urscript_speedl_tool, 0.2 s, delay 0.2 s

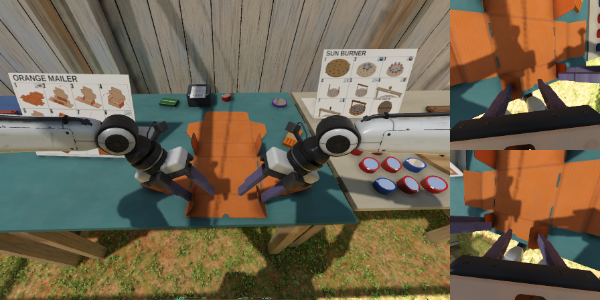R 83 437 225, -47 88 0, 88 47 -1, 70. L -75 437 227, 48 88 0, 88 -48 -1, 70. Base. Head 0 48. Camera 509, 0 74 67, 100 0 0

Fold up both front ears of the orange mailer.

speedl(in_tool([-0.004, 0.016, 0.047, 0.03, -0.02, 0.01]), a=5) # right
rq_move(116) # right
speedl(in_tool([0.001, -0.017, 0.048, -0.03, -0.01, 0.00]), a=5) # left
rq_move(116) # left
set_base([0.000, 0.000, 0.00])
set_head([0.00, 0.00])
